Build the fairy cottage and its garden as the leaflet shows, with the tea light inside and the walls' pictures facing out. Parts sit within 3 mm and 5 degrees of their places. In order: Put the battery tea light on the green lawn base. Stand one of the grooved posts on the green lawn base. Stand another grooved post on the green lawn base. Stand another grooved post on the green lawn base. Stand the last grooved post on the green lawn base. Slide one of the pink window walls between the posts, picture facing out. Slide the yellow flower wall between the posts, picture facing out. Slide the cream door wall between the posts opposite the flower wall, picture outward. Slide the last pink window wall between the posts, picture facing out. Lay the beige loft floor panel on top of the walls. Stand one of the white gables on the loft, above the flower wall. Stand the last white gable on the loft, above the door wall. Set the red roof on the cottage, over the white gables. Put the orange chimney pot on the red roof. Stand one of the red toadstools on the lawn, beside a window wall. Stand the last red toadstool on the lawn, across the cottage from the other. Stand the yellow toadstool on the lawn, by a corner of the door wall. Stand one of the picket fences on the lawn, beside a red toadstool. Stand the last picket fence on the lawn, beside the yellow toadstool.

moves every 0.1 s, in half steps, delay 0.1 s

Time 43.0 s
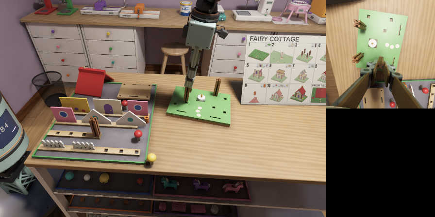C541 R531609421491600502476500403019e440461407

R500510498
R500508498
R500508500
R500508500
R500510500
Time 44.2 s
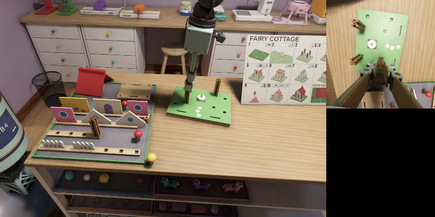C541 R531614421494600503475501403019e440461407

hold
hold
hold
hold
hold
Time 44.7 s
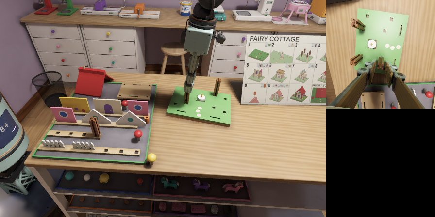C541 R531614421494600503475501403031e441462407

R500484500
R498470500
R492462495
R483466491
R461468479500498500500
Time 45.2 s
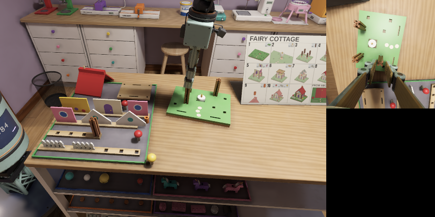C541 R530608421494600503475501403031e438458407

R438468465500496500505
R415472452500494498500
R400474445498494500500
R392478442498494500500
R392486442498492502500
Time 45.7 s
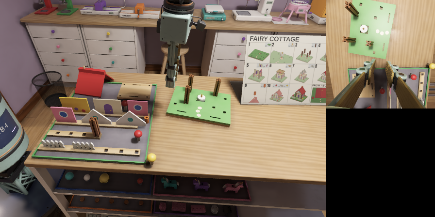C541 R509600409497600502479501402036e423443401

R390490440498492502500
R390492440498492502500
R388498440498492502500
R390502440498492504500
R392506440496492504500
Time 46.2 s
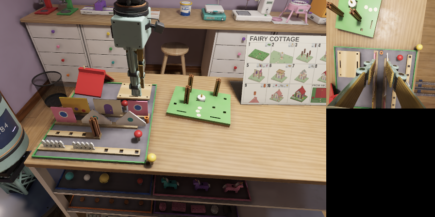C541 R479599393500600502487502401036e402427393

R392510440496494504500
R396514444498494504500
R404520447498494504500
R419524456498494502500
R438526465
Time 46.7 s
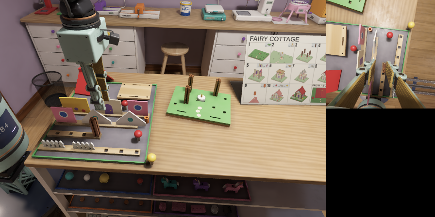C541 R451603378501600501493501400036e388419385

R464526477
R481522489
R494514498
hold
hold
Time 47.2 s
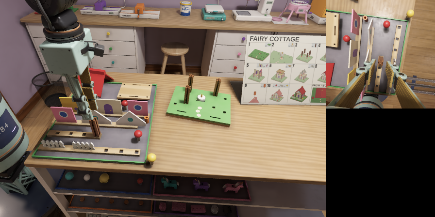C541 R444608374501600501494501400036e388419381

R500500500
R500502500
R500510500498498500500
R500520500
R500530500
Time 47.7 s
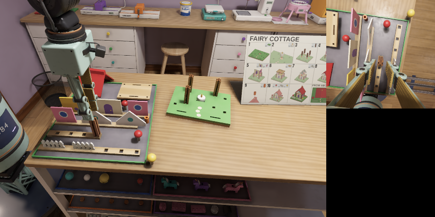C541 R444609374500600500495500400036e389420382

R500534498
R500534498
R500530500
R500522500
R500514500
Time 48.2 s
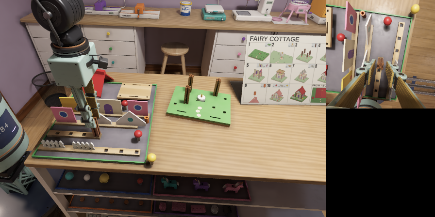C541 R444618374500600500495500400036e397425381

R498506500
hold
hold
R502500500500500502464
hold
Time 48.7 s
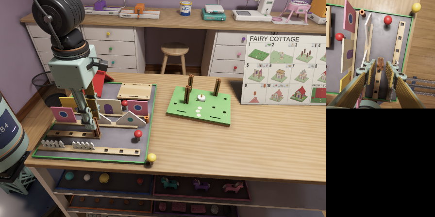C541 R444619374500600500495500400036e399426381

hold
hold
hold
hold
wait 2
R500486500
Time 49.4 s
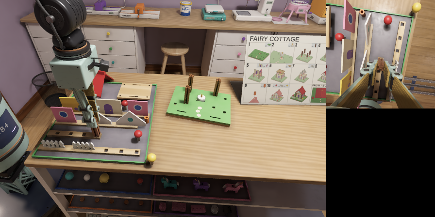C541 R444619374499600499495499400019e399426381

R500472500
R508456501
R520450503
R545440511500502500500
R571438517500504500500
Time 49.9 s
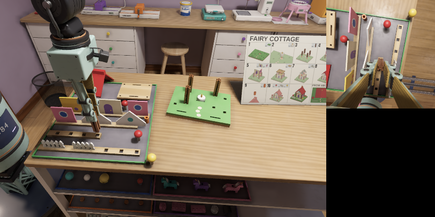C541 R446611374500600499495499400019e392422382

R595444523500506502500
R608452530500506500500
R618464535500506498500
R620472539
R621484541502506496500
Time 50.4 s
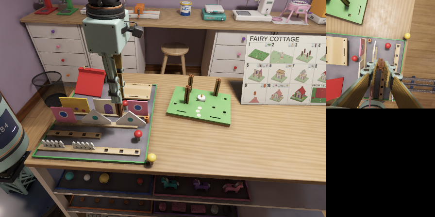C541 R470596381498600498490498401019e395423387

R619490543502506496500
R621498543502506496500
R621502543502506496500
R621508545502506494500
R619512545500504494500
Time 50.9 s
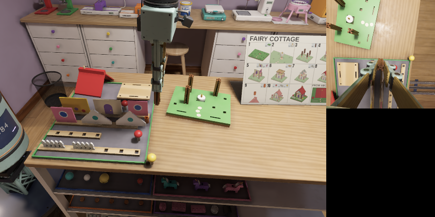C541 R502593392496600499484498401019e413435392

R621518547500504494500
R619524547500506494500
R617530549502506494500
R615536548503506492500
R609544544500506494500
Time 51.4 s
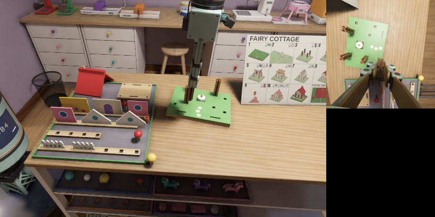C541 R534597404496600499479498402019e435454399

R599548541500504494500
R580550534
R558548524503502492500
R533542514
R514532505
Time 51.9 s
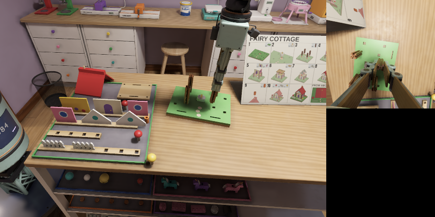C541 R557608413497600499476498403019e452477404

R504518502
hold
hold
hold
R500508500
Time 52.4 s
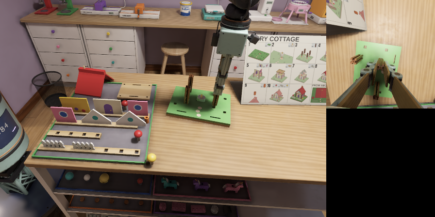C541 R559613414499600500475500403019e453478404

R502512500
R502514500
R500510500
R500508500
R500508500
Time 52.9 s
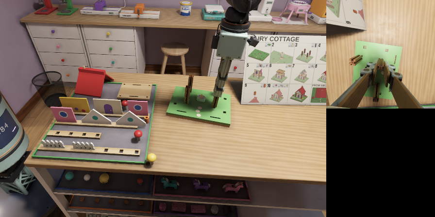C541 R559615414499600500475500403019e454480405

R500510500
R500510500
R500508500
R500508500
hold
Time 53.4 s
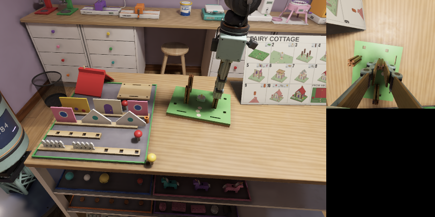C541 R559617414499600500475500403019e454481405

hold
R500506500500500500512
hold
hold
hold
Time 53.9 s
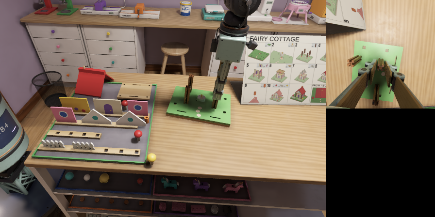C541 R559618414499600500475500403031e455481405

hold
hold
hold
R500482500
R500464500
R500450500
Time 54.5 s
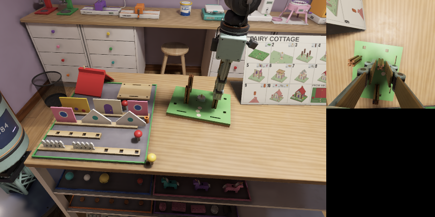C541 R559616414500600500475500403031e454480405

R496452500
R478458496
R456466493500500502500
R427470489500498504500
R403470485500496506491
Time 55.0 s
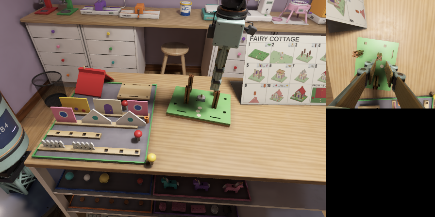C541 R553605413500600500476500403031e448471404

R385472482502496506500
R377478479501496508500
R373484479501496510500
R373486479501494512500
R371490479501494514500
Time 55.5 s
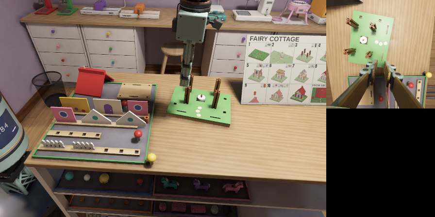C541 R521599408497600501479501402022e429448401

R371492479501494512500
R373496481499494512500
R371498481499494512500
R373502479499496514500
R373502477501496512500
